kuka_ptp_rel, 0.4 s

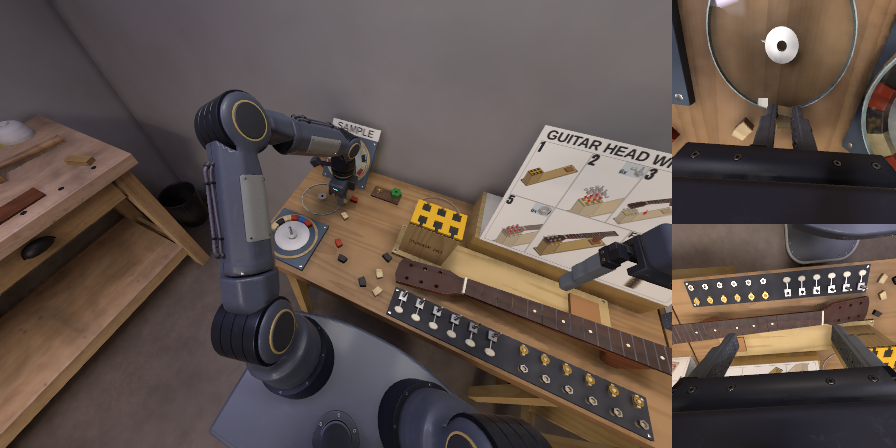R joints -21 -12 -6 98 -21 99 14, 297 -266 323, 0 0 -100, 0 100 0, 110. L joints 13 42 14 87 -36 57 -68, 529 250 22, 0 0 -100, 100 4 0, 17. Torso joints 506. Base. Camera 37 32 649, 51 25 -82, 44 -90 0

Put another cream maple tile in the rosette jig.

L: PTP_REL {A1 -2.59, A2 -7.26, A3 -3.26, A4 4.14, A5 4.60, A6 1.54, A7 17.27}
L: GRIP(0.0)
